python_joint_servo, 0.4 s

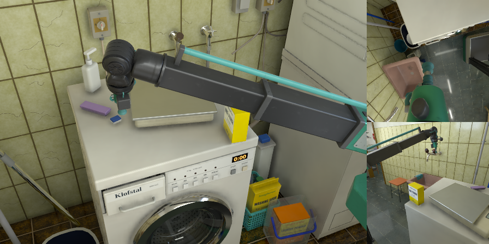R joints -73 109 235 235 -13 -104 69, 352 863 1309, 24 1 -97, 1 -100 -1, 40. Torso joints 686. Camera -473 951 1914, 75 -24 -62, -30 -95 1
arm.servo_j([-1.282, 1.905, 0.235, 0.235, -0.234, -1.818, 1.203])
arm.gripper.move(0.040)
torso.move(0.686)

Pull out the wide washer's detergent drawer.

arm.servo_j([-1.353, 1.800, 0.208, 0.208, -0.530, -1.633, 1.254])
